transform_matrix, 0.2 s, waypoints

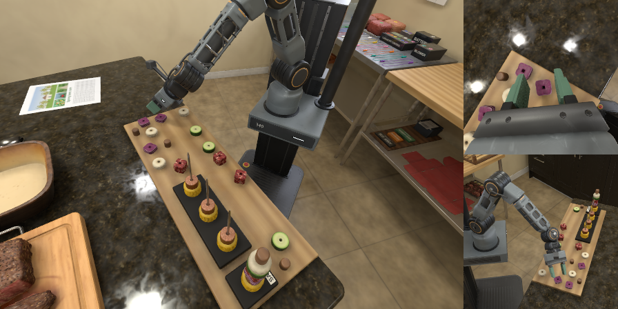R 427 -363 83, 12 -71 -69, -99 -16 0, 46. Base. Camera 908 151 552, -62 -27 -74, -45 89 5
matrix: 0.114 -0.986 0.119 0.427 -0.685 -0.165 -0.710 -0.363 0.720 -0.001 -0.694 0.083; gripper: 0.046
base: 0.000 0.000 0.000

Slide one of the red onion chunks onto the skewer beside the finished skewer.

matrix: 0.125 -0.984 0.128 0.429 -0.687 -0.179 -0.704 -0.362 0.716 0.000 -0.698 0.056; gripper: 0.041
base: 0.000 0.000 -0.001
